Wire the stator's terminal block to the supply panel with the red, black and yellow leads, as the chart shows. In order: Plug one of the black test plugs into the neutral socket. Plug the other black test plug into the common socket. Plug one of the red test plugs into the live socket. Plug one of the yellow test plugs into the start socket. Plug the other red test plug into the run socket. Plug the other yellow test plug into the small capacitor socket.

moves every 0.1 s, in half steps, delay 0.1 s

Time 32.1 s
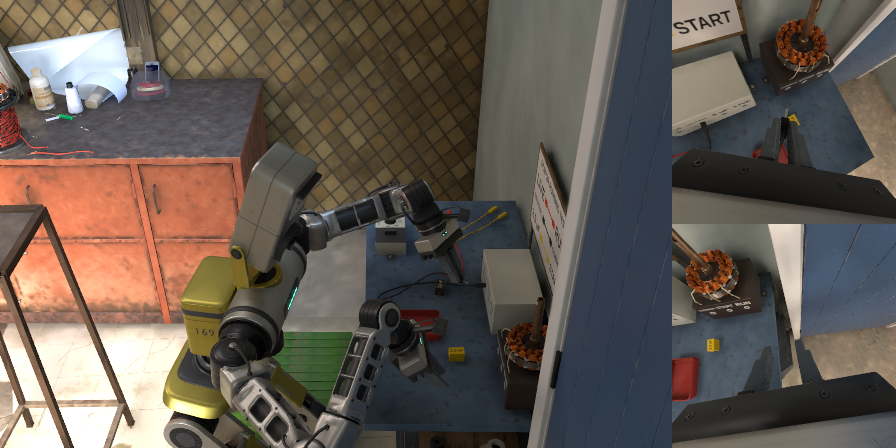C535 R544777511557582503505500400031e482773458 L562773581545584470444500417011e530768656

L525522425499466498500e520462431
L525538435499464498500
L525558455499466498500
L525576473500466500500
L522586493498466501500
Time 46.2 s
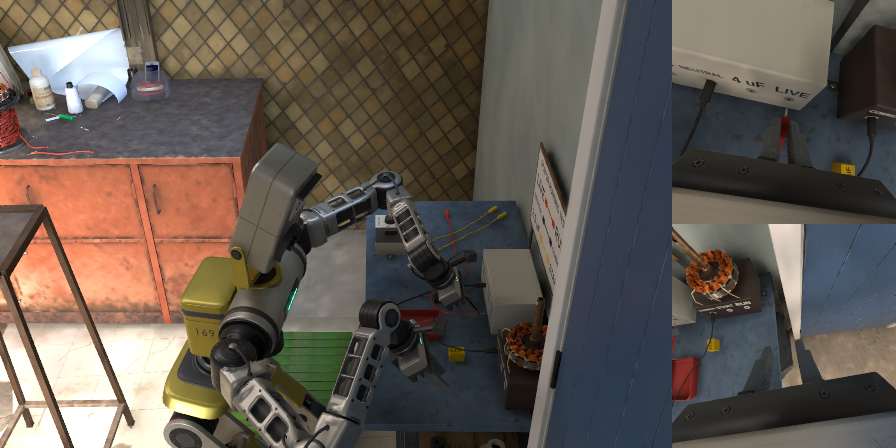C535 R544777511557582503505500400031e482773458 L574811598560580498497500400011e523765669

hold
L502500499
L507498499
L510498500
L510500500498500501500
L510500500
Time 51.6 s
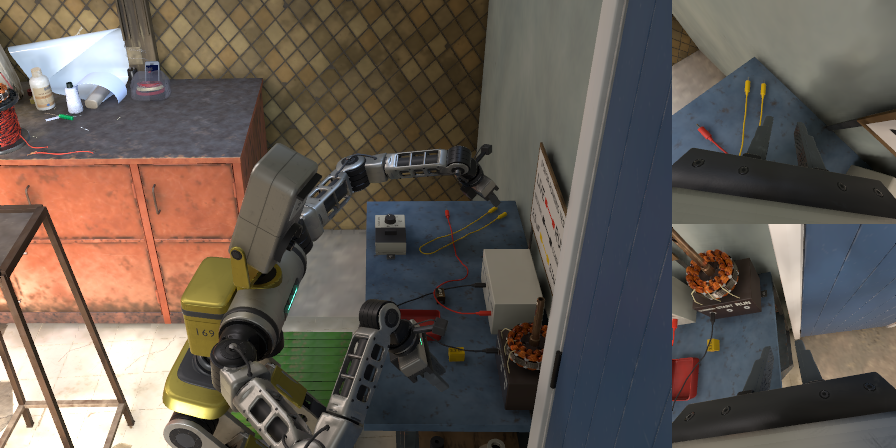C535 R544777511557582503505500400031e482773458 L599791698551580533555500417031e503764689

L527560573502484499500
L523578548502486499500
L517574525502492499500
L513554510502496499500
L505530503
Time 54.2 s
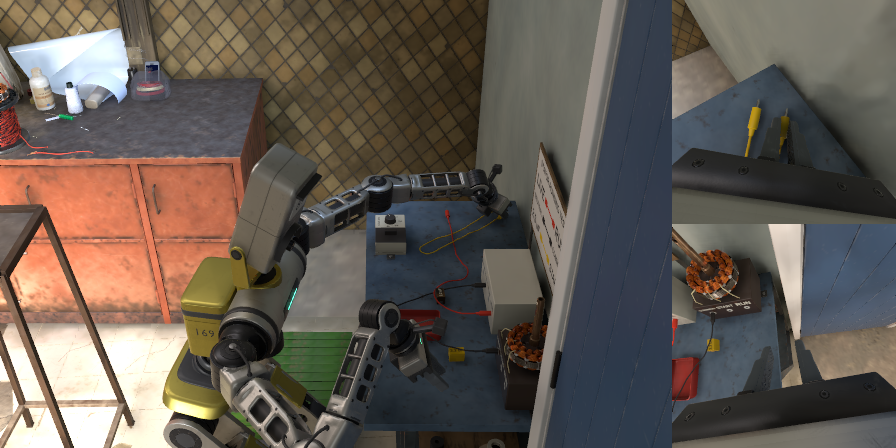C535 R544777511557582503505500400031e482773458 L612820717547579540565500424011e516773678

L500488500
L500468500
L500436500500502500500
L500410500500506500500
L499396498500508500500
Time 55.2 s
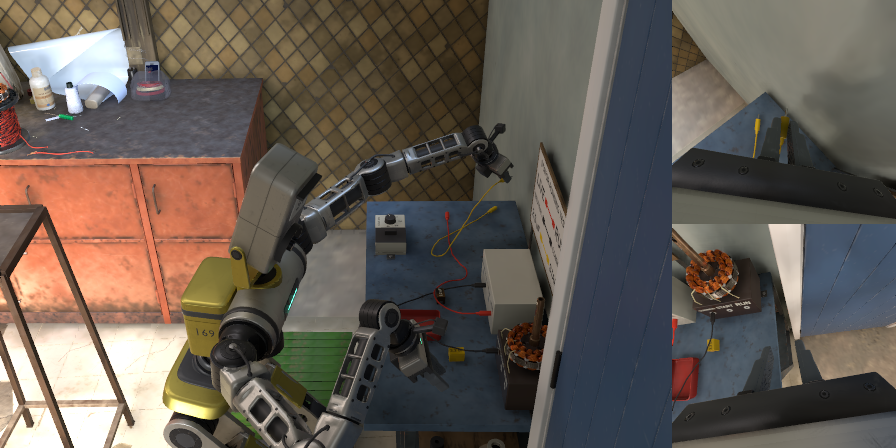C535 R544777511557582503505500400031e482773458 L609783710552579534555500417011e512760681

L453486415498510501500e449502542
L450498407498510501500
L449504403498510501500
L449506403498510501500
L449504403498510501500
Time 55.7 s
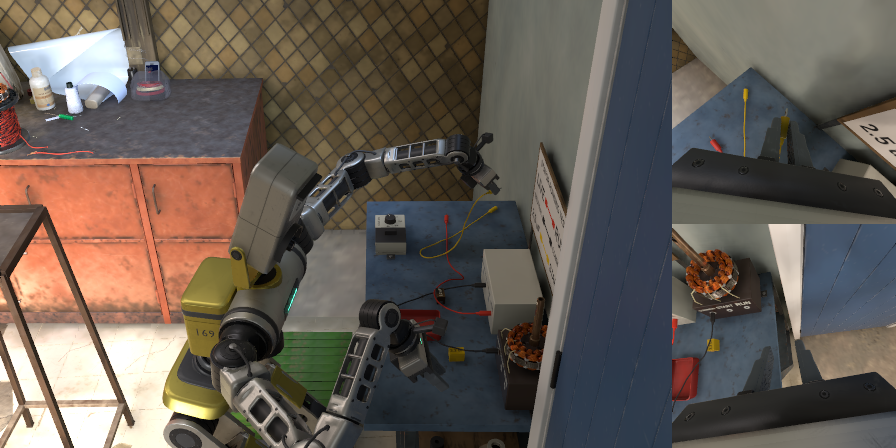C535 R544777511557582503505500400031e482773458 L596781685555578529547500412011e501762690

L448504401498512501500
L448504401498512501500
L449506403500510503500
L449506403500510503500e505490496
L448504401498512501500e508488494
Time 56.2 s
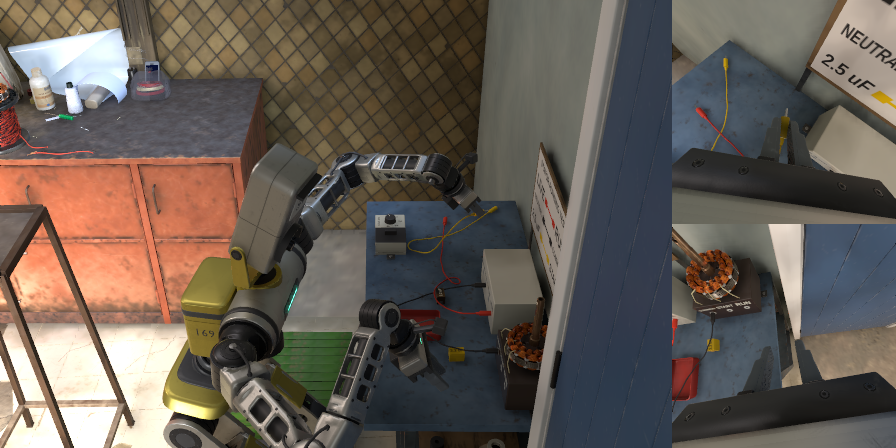C535 R544777511557582503505500400031e482773458 L581781659557578524538500407011e499762691

L449504400498512501500e517486486
L454504399498510501500e527482479
L461504396498510501500
L470504394498510501500
L479504392500512503500
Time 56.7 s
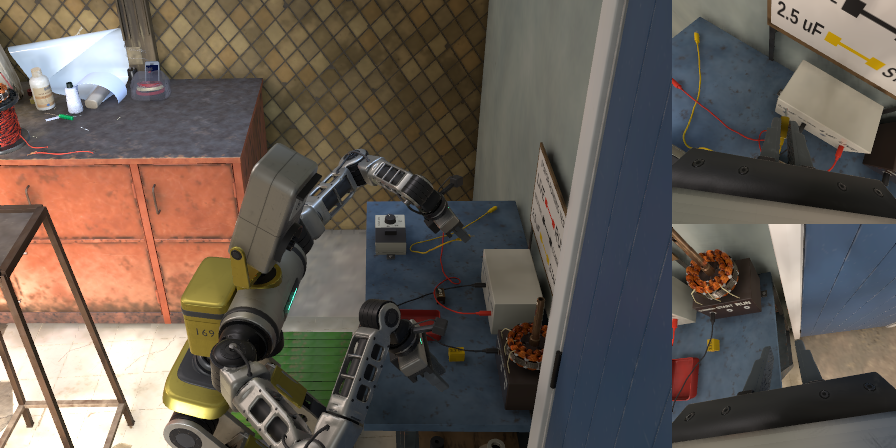C535 R544777511557582503505500400031e482773458 L570782631559579517528500404011e507757685

L488502390501512502500
L492502389500512500500
L495502390498510501500e550470428
L496502391497510500500
L496500391499512498500
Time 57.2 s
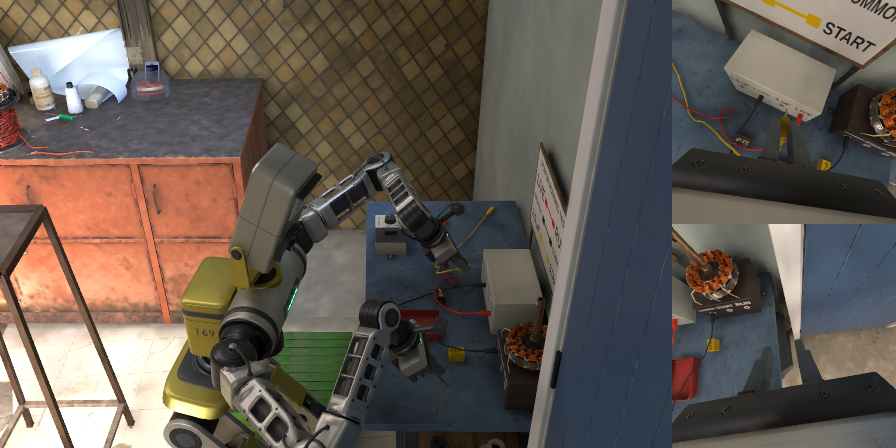C535 R544777511557582503505500400031e482773458 L568782601560579511519500402011e522750665

L495502390500512500500
L495500390500510500500
L493502391500510500500
L494502392499512498500
L498512394499512498500e513494413
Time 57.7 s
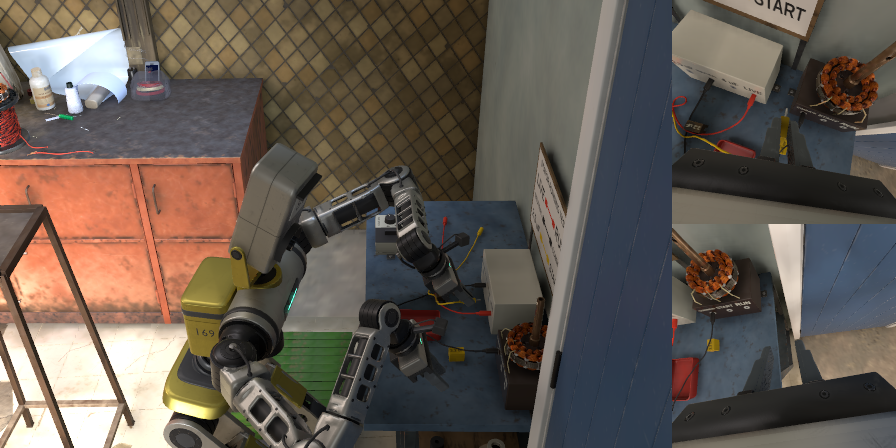C535 R544777511557582503505500400031e482773458 L566783572561579506509500400011e530747640

L503524396499512498500
L510550419500512500500
L518578445500510500500
L523590471497510500500
L524586489497508500500
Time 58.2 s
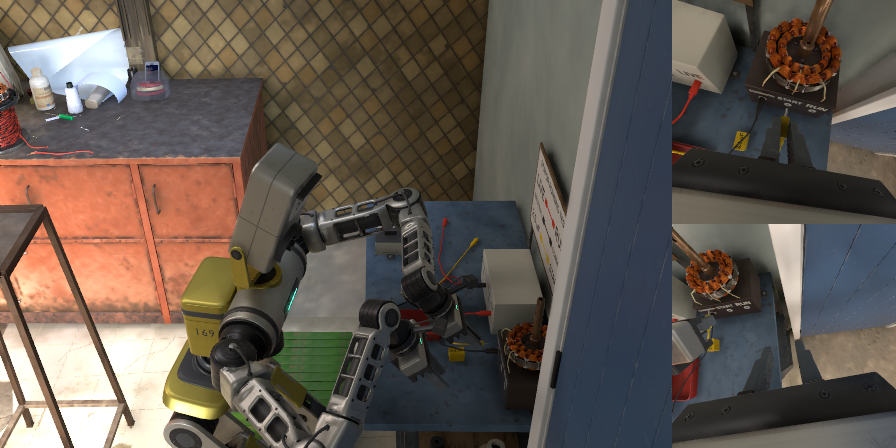C535 R544777511557582503505500400031e482773458 L569798552562579499499500400011e534753625

L520570500500504500500
L514550502
L506528501
L503516500
hold
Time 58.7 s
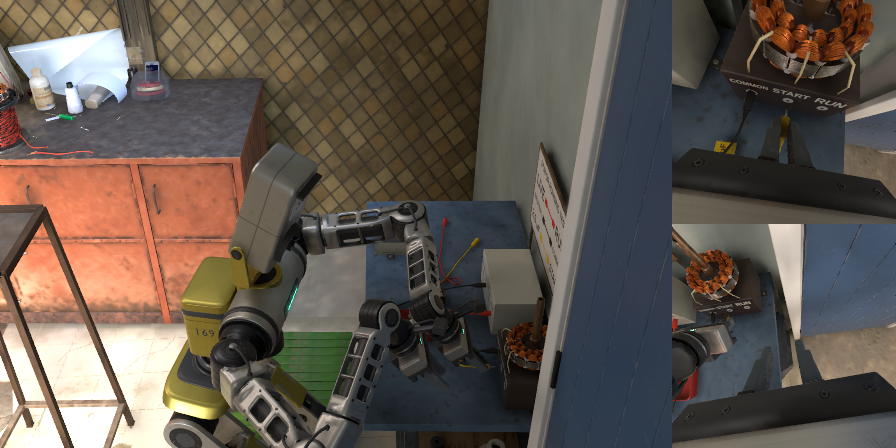C535 R544777511557582503505500400031e482773458 L573810552562579498497500400011e535760625

hold
L500500500
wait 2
L503500500
L506502501
L508502501500502500500
L510500500
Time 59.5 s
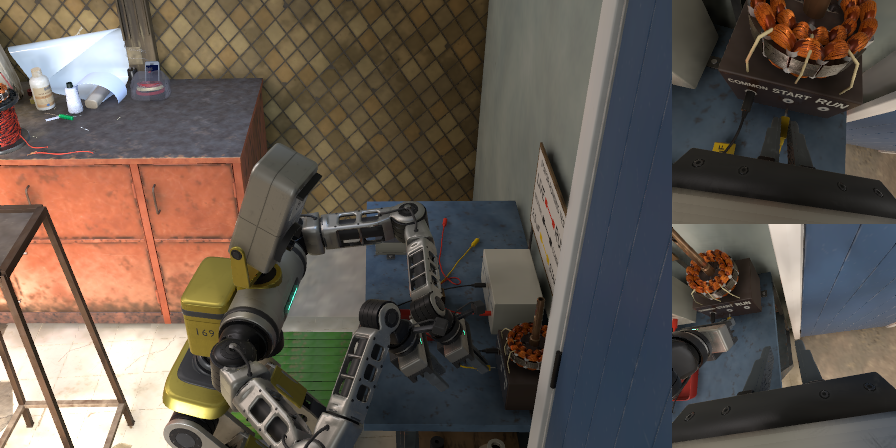C535 R544777511557582503505500400031e482773458 L573811552561579498497500400011e535760625

L513500500
L512500499
L510500500
L510498500
L512500499
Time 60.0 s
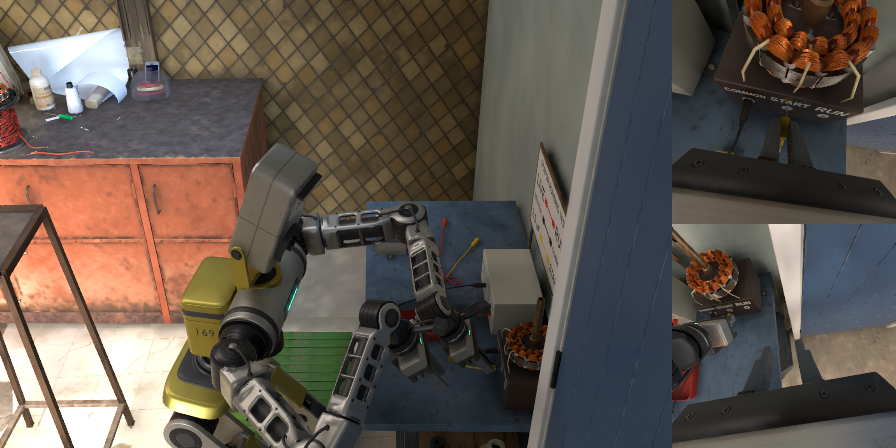C535 R544777511557582503505500400031e482773458 L576811552561579498496500400011e535761625

L514500499
L514500499
L514500499
L517500499
L522500498
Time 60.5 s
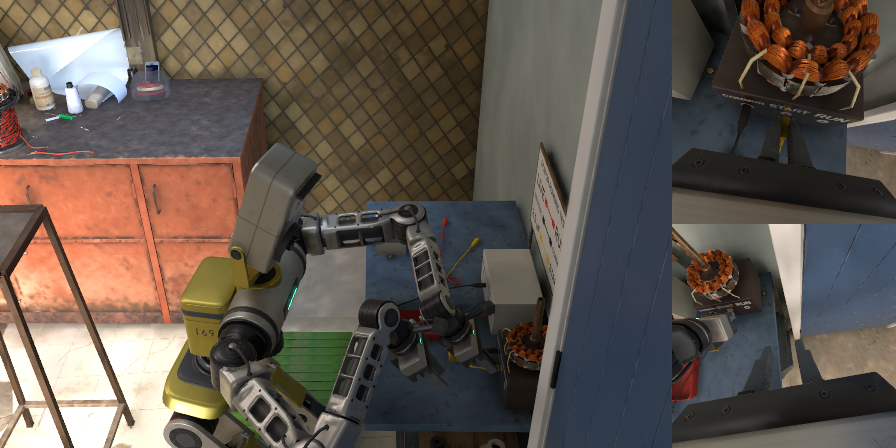C535 R543777511557582503505500400031e482773458 L578811552561580498496500400011e535761624

L524500499
hold
hold
L510500500
L507500499
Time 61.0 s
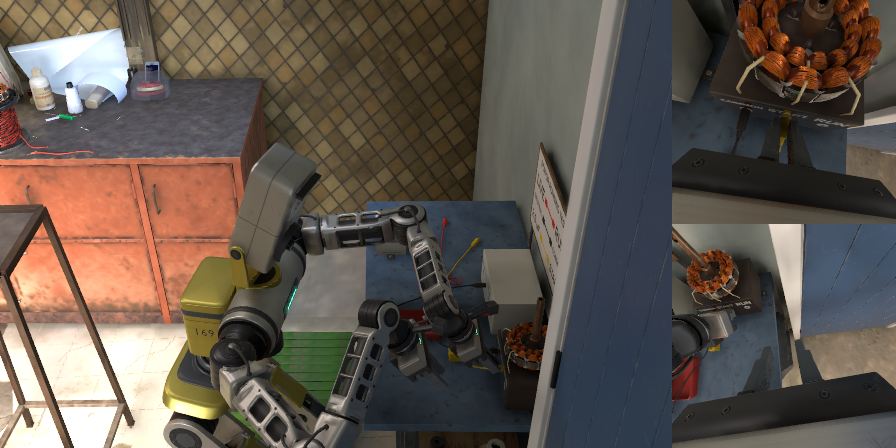C535 R543777511557582503505500400031e482773458 L579811552560580498496500400011e535761624

L502500499
L497500500
hold
hold
L497500500500500500520
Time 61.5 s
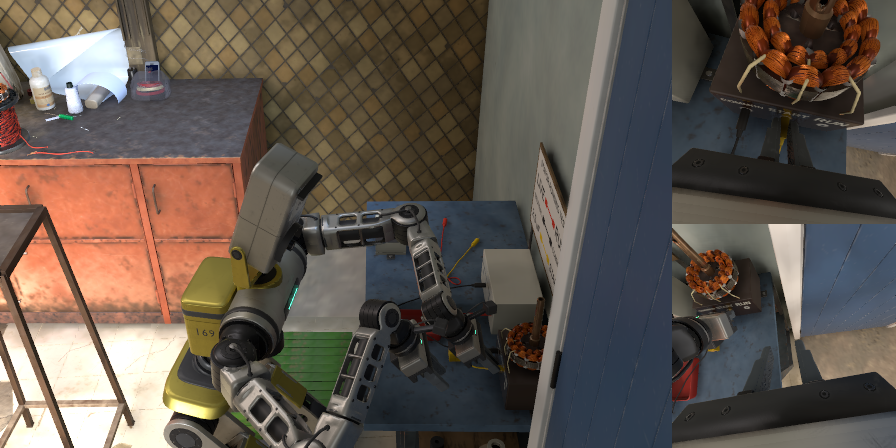C535 R544777511557582503505500400031e482773458 L579811552562579498496500400011e535761625

hold
hold
hold
L500498500
R492496496500498500500 L494486499
R480490490500496500500e480488485 L487474503
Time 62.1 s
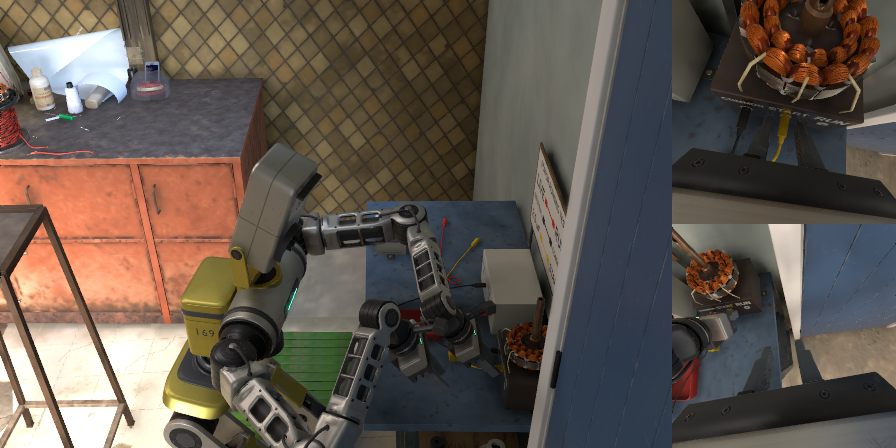C535 R543777511557582503506500400031e482773458 L579810552562579498496500400031e535761625

R464482483500490500500e458478472 L478456520500496500500e500490503
R451476477500484500500e447482468 L471444543500488500500e492460532
R443472473500480500500 L476454573500480500500
R443472473500480500500 L486474592500474500500
R458480479498486501500 L495494603500470503500
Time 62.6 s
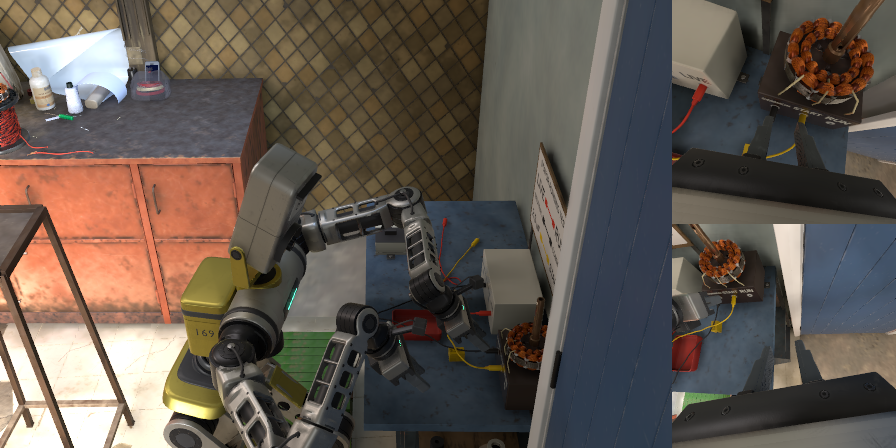C535 R530770505557582512520500402031e468769451 L573799566562579506509500400031e533753635

R472486487 L499502605500470503500
R485492494500498500500 L499504605501470502500
R495498497 L499504605501470502500
L497504604501470502500
L496504605501470502500e475500565
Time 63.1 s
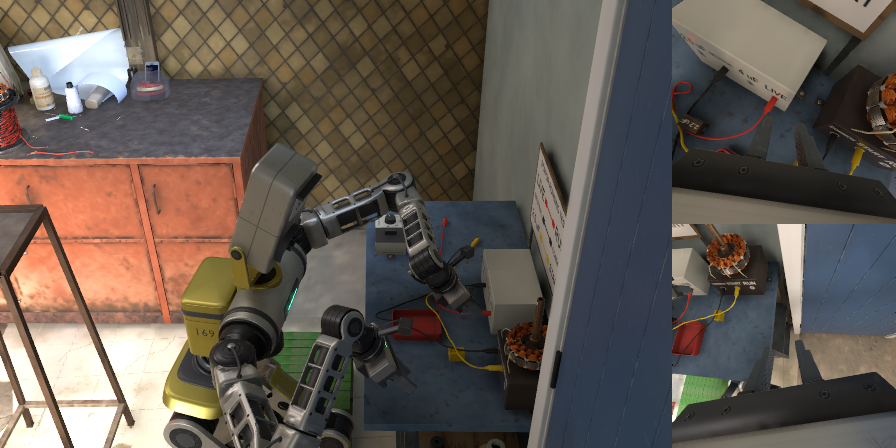C535 R526768503556582513523500403031e465769449 L572799595557579522536500407031e529755654

L497502604500470500500
L497502604500468500500
L496504602501470502500
L496504602501470502500
L496502602500470500500
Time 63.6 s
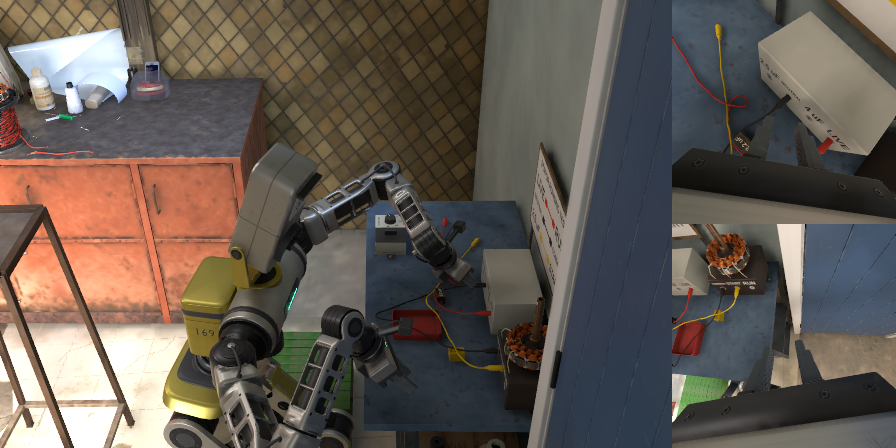C535 R526768503556582513523500403031e465769449 L571800623548580537561500421031e521757670

L495502603500470500500
L496502602500470500500e459508548
L496502602500470500500e459508542
L496502602500470500500e460512539
L496504602501470502500e462512535
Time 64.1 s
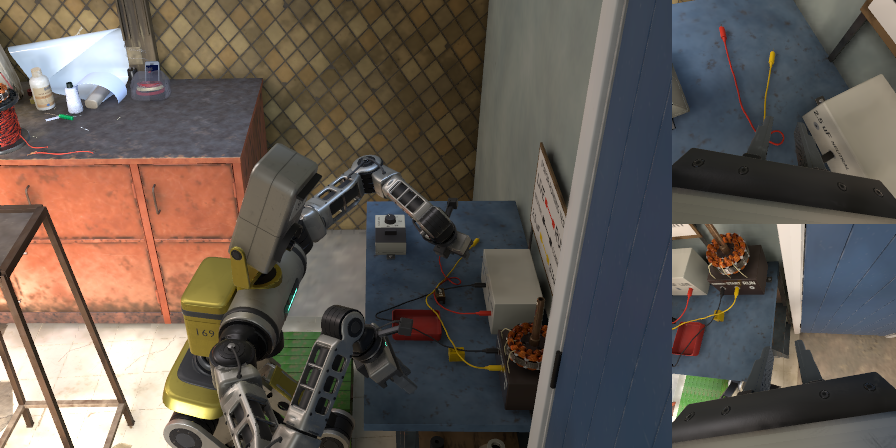C535 R526768503556582513523500403031e465769449 L570801651536580548581499441031e509760684

L495502601498470501500
L495502601500470500500
L495502601500470500500
L495504601500470500500
L495506601500472500500
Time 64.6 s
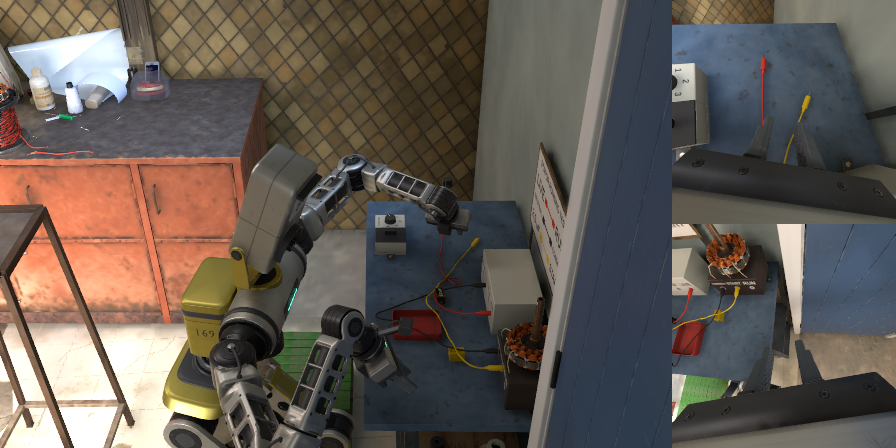C535 R526768503556582513523500403031e465769449 L569802678520581555594500466031e500764691

L494510599500472500500
L496522592500474500500
L500534581500480500500
L500536556501488502500
L501530530
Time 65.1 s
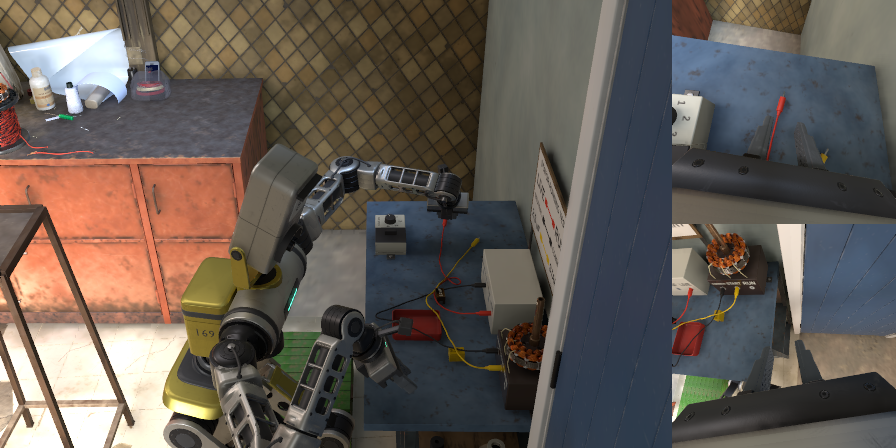C535 R526768503556582513523500403031e465769449 L568808701508581558599500486031e496767694

L501518512502500499500
hold
L502502499
hold
L500500500
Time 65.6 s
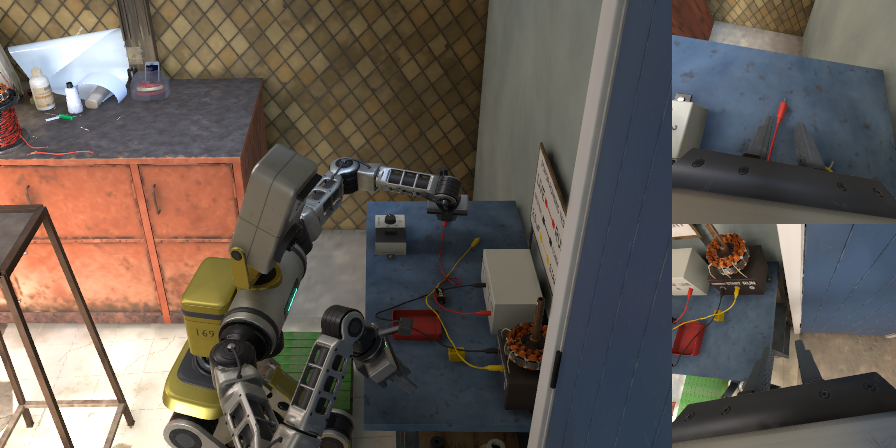C535 R526768503556582513523500403031e465769449 L568811703508581559599500486031e495768694

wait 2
L501506507500502500500
L500512516500506500500
L500522526500510500500
L502528529500514500500
L501528524500510500500
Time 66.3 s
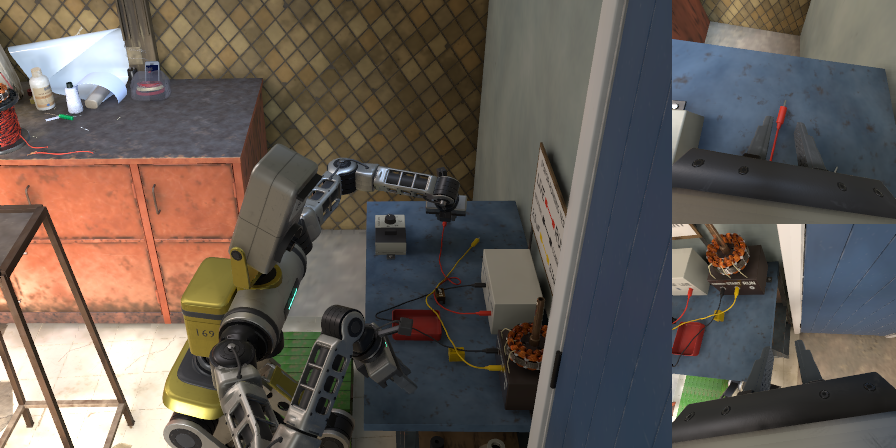C535 R526768503556582513523500403031e465769449 L568814707511581558598500481031e492770696

L501524517500506500500
L501520512
L499516508
L499512506
L500508503
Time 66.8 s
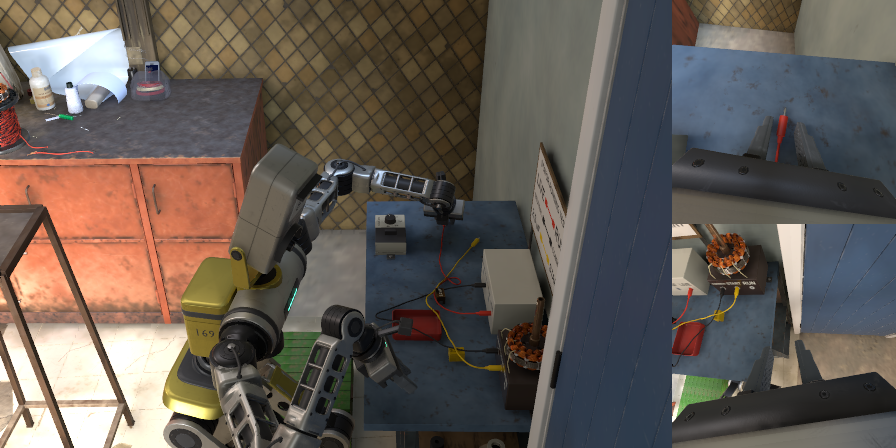C535 R526768503556582513523500403031e465769449 L568820710514581558597500477031e491771696

L501504502
hold
hold
L502502499500500500469
hold
hold
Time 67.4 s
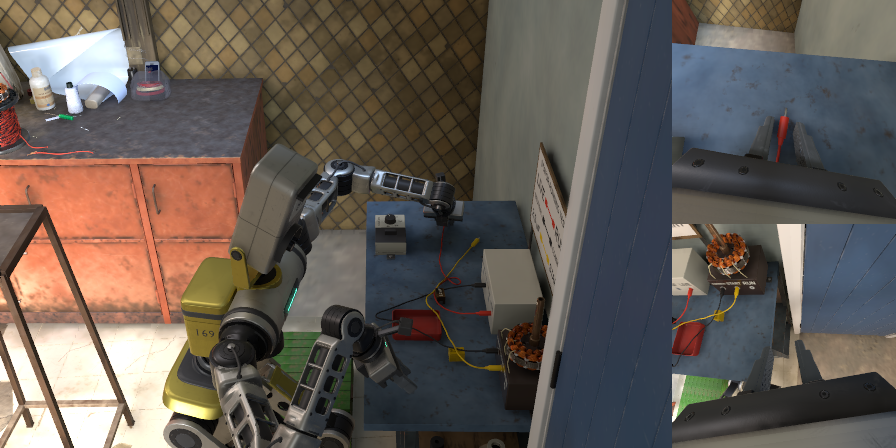C535 R526768503556582513523500403031e465769449 L569820711514581558597500477011e491771696

hold
L498500501
L498488501
L500470500
L502440499500504500500
L502416499500508500500
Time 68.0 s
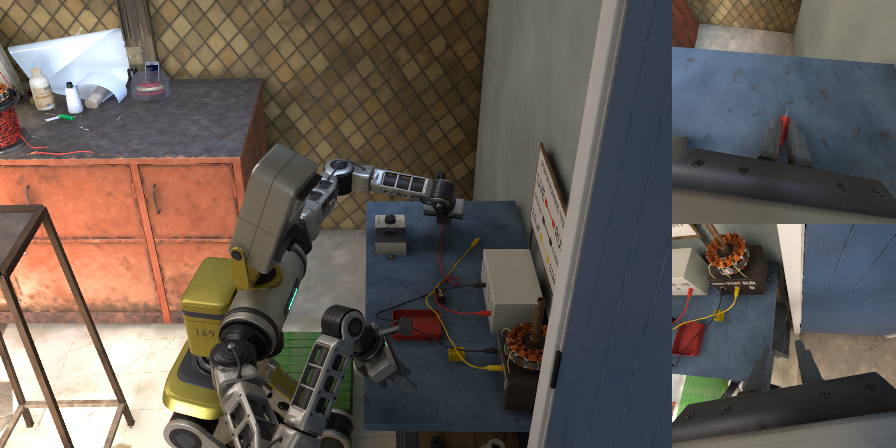C535 R526768503556582513523500403031e465769449 L568816711514581557597500476011e491770696

L501400502500512500500e493484501
L503396500500514500500e499478498
L502394499500516500500
L502396496500518500500
L498400481500518500500
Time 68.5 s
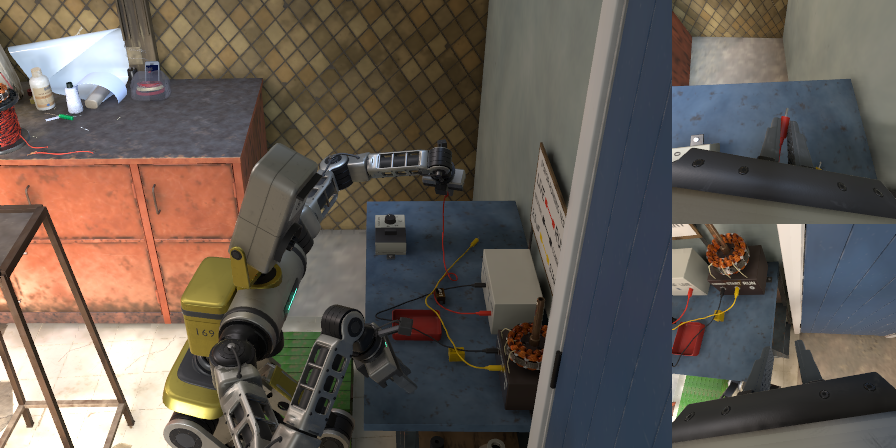C535 R526768503556582513523500403031e465769449 L569789710522581555593500464011e490765696

L492410461502518499500
L485436433503518500500
L478464413501518502500
L475486400500518500500
L474498396498516501500
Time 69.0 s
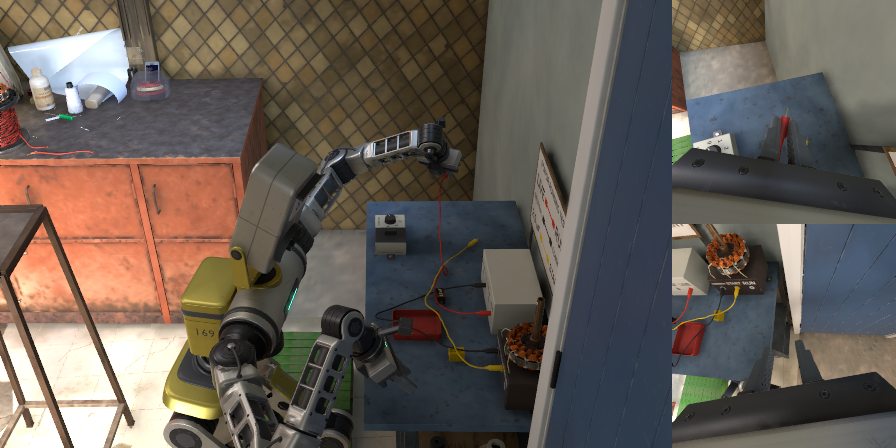C535 R526768503556582513523500403031e465769449 L565771694531580551585500448011e492762695

L474504396498516501500e505476493
L474504396498518501500e505466491
R500500500 L471502395498518501500e510464487
L473506394498518501500e519468482
L473506394498518501500e524466479
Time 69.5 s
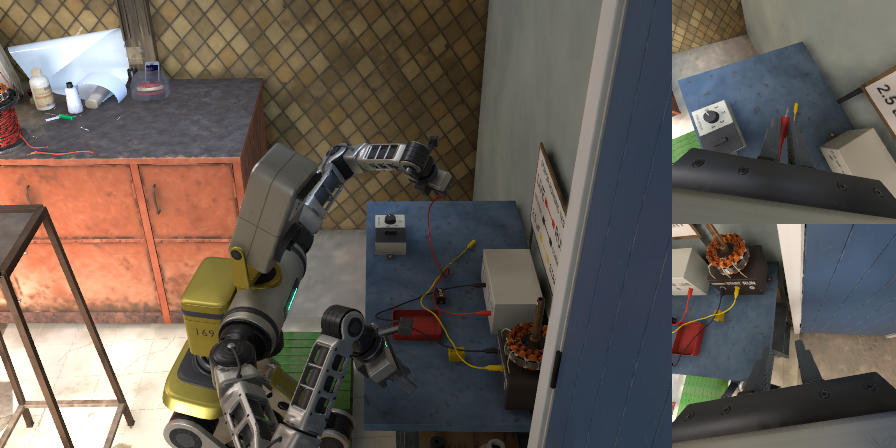C535 R526768503556582513523500403031e465769449 L558771666539580545576500434011e495754692

L473506394498518501500e523454471
L474504393498518501500e518438465
L474502393498518501500e515428458
L478502395498518501500e522434450
L484504393497518500500e527440441
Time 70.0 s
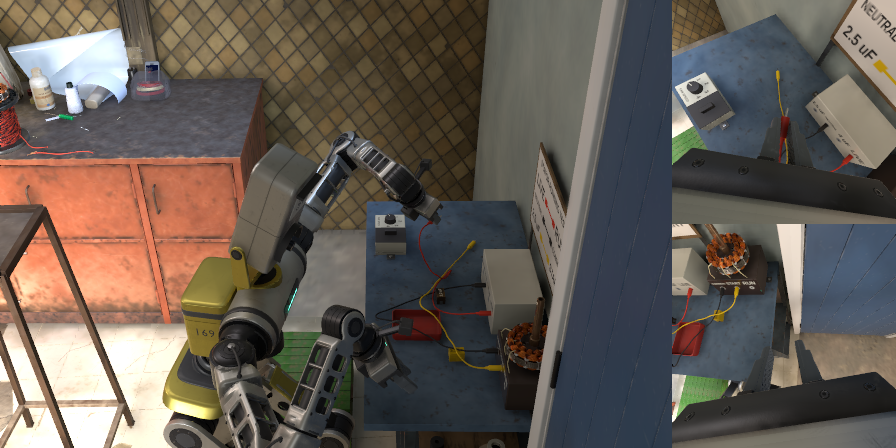C535 R526768503556582513523500403031e465769449 L551771637546580538563501422011e501738681

L495506390497518500500e527438431
L505504389498518501500e531444423
L513502390498518501500e535458419
L519504391498518501500e537472418
L522504391497518500500e534480417
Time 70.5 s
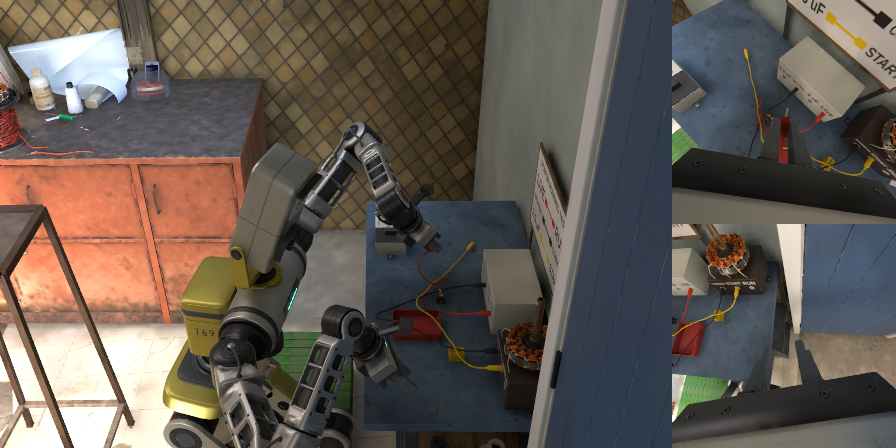C535 R526768503556582513523500403031e465769449 L551772608551580530549501413011e510725660

L523502393497518500500
L523500393499518498500
L523502390499518498500
L522502391500518500500
L523502393498520501500
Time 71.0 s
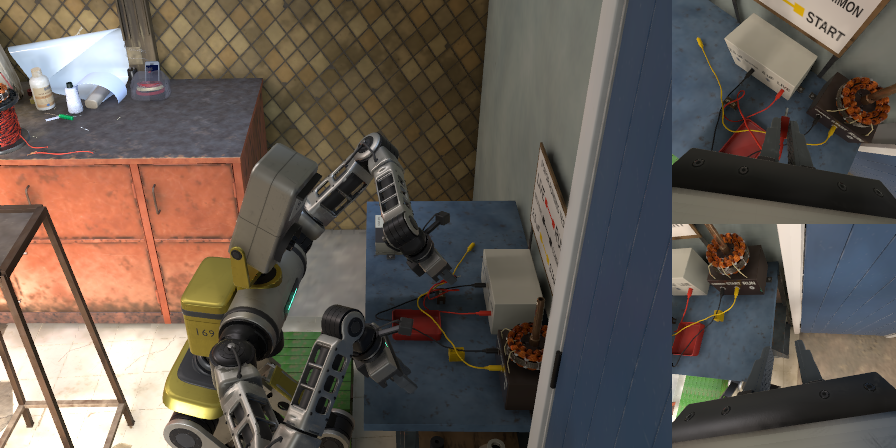C535 R526768503556582513523500403031e465769449 L557772579556581521535500406011e517723636

L523502393497520500500
L523502393499518498500
L524510395499518498500
L525524399499520498500
L528550419499520498500
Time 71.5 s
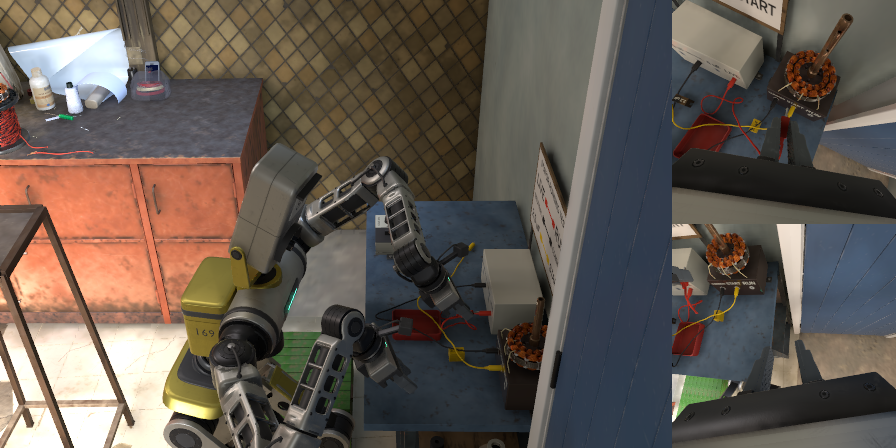C535 R526768503556582513523500403031e465769449 L563774550558581511518500402011e520728614

L528574442499518498500
L528592468499518498500
L524600486500518500500
L520598497500516500500
L517588499498512501500
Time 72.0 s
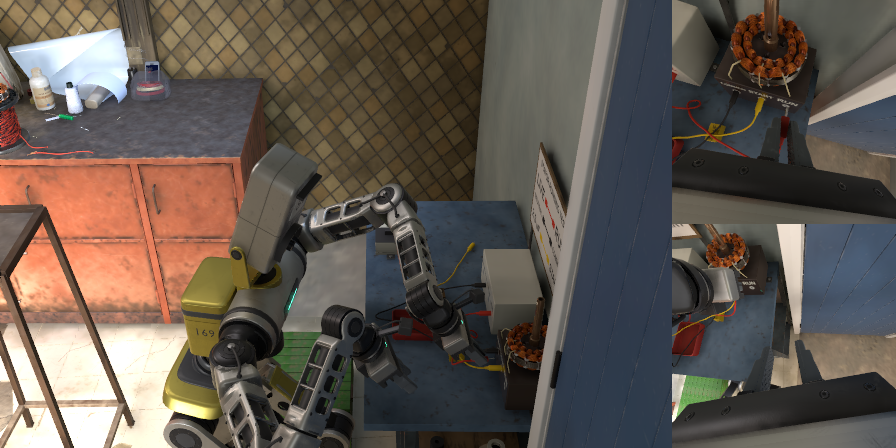C535 R526768503556582513523500403031e465769449 L569796539559581501501501400011e526741609

L513566500
L510546500500502500500
L506526501
L503514500
L501506502
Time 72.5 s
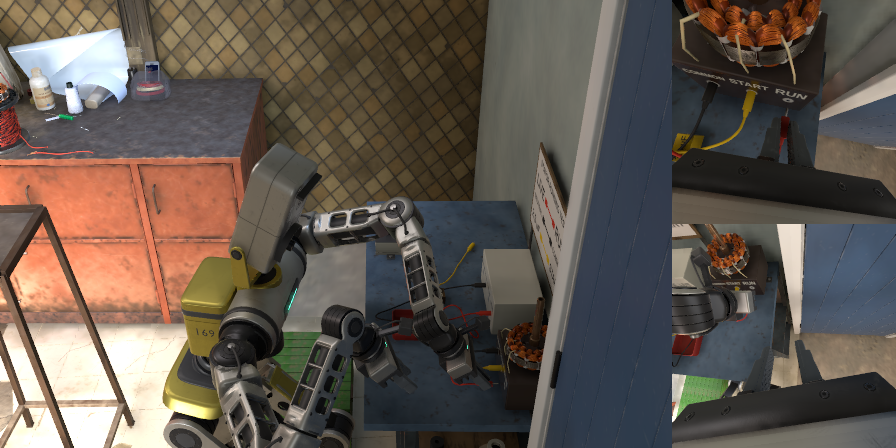C535 R526768503556582513523500403031e465769449 L572810539559581498497500400011e529746608

hold
L500500500
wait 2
L502500499
L507500499
L510500500
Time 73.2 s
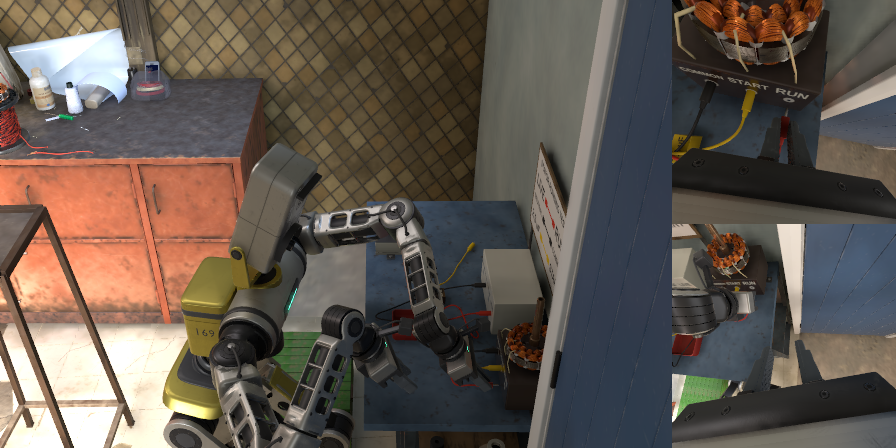C535 R526768503556582513523500403031e465769449 L573811539559581498497500400011e529747608

L510500500
L510500500
L510500500
L513500500
L512500499
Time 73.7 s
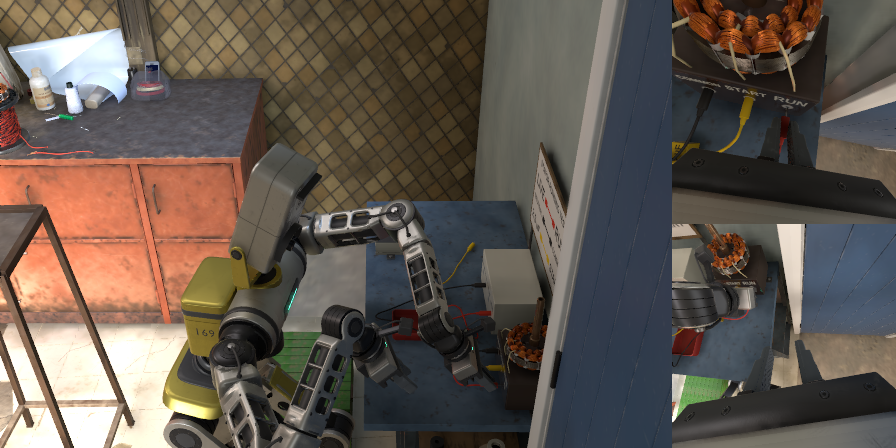C535 R526768503556582513523500403031e465769449 L576811539559581498497500400011e529748608

L513500500499500498500
L514498499
L517498499
L517498499
L518498501
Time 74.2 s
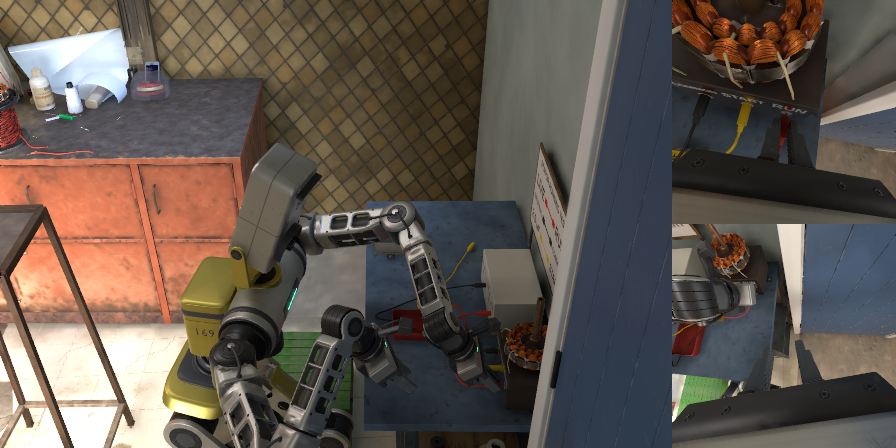C535 R526768503556582513523500403031e465769449 L578811539558581498497500400011e529749608

L523498500
L524498499
L520498500
L516498500
L510498500
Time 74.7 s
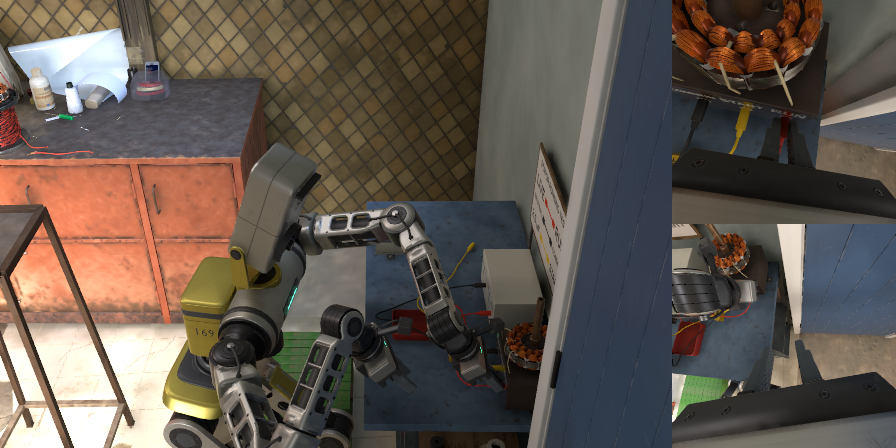C535 R526768503556582513523500403031e465769449 L579811539558582498497500400011e530749607

L506498501
L503498500
L498498501
hold
hold
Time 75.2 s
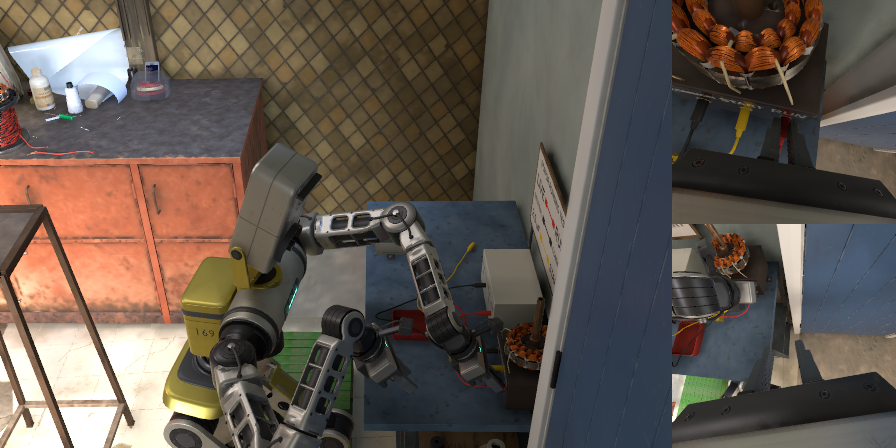C535 R526768503556582513523500403031e465769449 L579811539559581498497500400011e530749608

L497498500500500500520
hold
hold
hold
L500498500
L496486501
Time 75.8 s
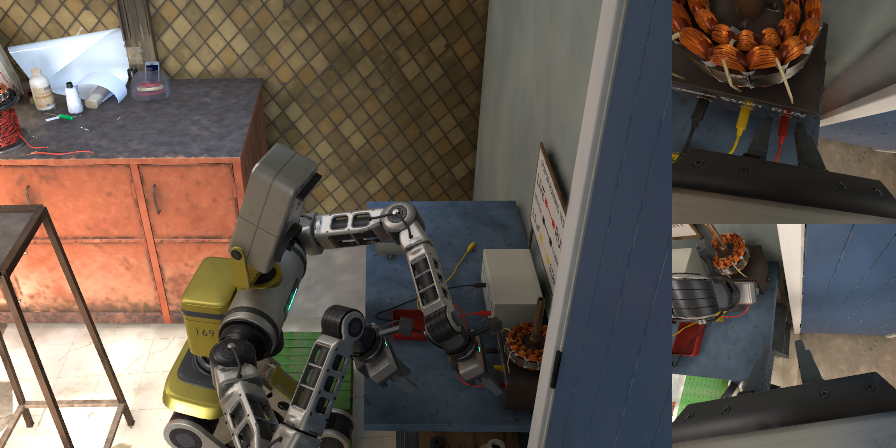C535 R526768503556582513523500403031e465769449 L578811539559581498497500400031e530749608

L490470503500498500500
L478446514500496500500
L471432531500492500500
L472440558500484500500
L480462584500478500500e490458559
